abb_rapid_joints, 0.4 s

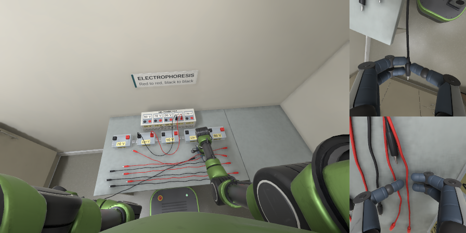R joints -2 1 75 -7 -114 -11, 384 -225 821, 2 0 -100, 98 21 2, 13, tips 0 -15 129, 12 15 131, -12 15 130. L joints 74 -12 101 -30 -107 -62, 119 498 892, 9 3 -100, -95 -29 -10, 6, tips 0 13 128, 12 -10 131, -12 -11 131. Torso joints 797. Base. Camera 102 -6 1790, 55 -5 -84, -9 -100 0
T_ROB_R: MoveAbsJ [-1.5,0.9,75.2,-7.2,-114.1,-11.1], vmax, fine, tool0;
T_ROB_R: g_MoveTo 13.3;
T_ROB_R: Set_thumb [0.0,-15.5,129.1];
T_ROB_R: Set_index [11.5,14.6,130.5];
T_ROB_R: Set_middle [-11.5,15.3,130.2];
T_ROB_L: MoveAbsJ [74.0,-11.7,100.9,-29.7,-107.0,-61.5], vmax, fine, tool0;
T_ROB_L: g_MoveTo 5.8;
T_ROB_L: Set_thumb [0.0,12.5,128.0];
T_ROB_L: Set_index [11.5,-10.0,130.7];
T_ROB_L: Set_middle [-11.5,-10.7,130.8];
Set_torso [797.0];
Set_base [0.0,0.0,0.0];

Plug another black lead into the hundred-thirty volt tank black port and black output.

T_ROB_R: MoveAbsJ [-1.6,1.6,72.9,-7.1,-112.4,-10.9], vmax, fine, tool0;
T_ROB_R: g_MoveTo 5.6;
T_ROB_R: Set_thumb [0.0,-12.1,129.3];
T_ROB_R: Set_index [11.5,10.0,130.4];
T_ROB_R: Set_middle [-11.5,11.3,130.2];
T_ROB_L: MoveAbsJ [73.8,-11.7,101.0,-29.7,-107.2,-61.4], vmax, fine, tool0;
T_ROB_L: g_MoveTo 0.0;
T_ROB_L: Set_thumb [0.0,10.1,126.7];
T_ROB_L: Set_index [11.5,-7.9,129.6];
T_ROB_L: Set_middle [-11.5,-8.7,129.7];
Set_base [0.1,0.0,0.0];
